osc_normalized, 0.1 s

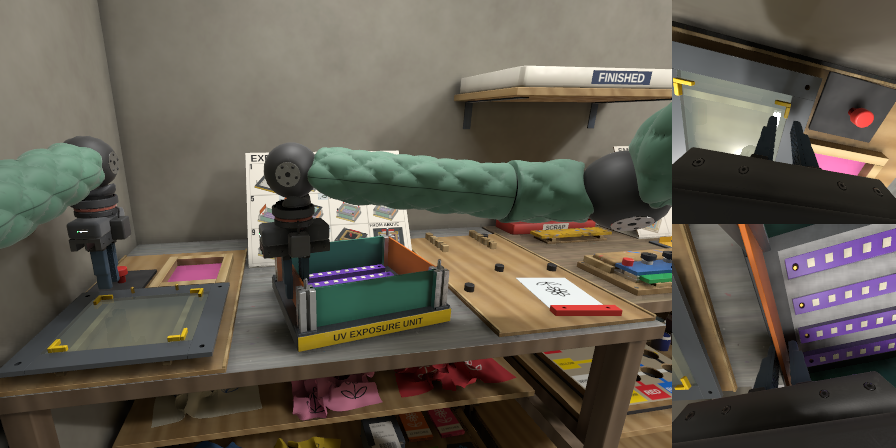R 735 -107 65, 0 0 -100, -26 -97 0, 14. L 948 163 74, 0 1 -100, 91 -41 0, 20. Base. Camera 213 161 353, 80 -54 -28, -56 -83 0

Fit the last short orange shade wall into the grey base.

[0.000, 0.000, 0.000, 0.000, 0.000, 0.000, 0.74, 0.000, 0.000, 0.000, 0.000, 0.000, 0.000, 0.63, 0.000, 0.000, 0.000]
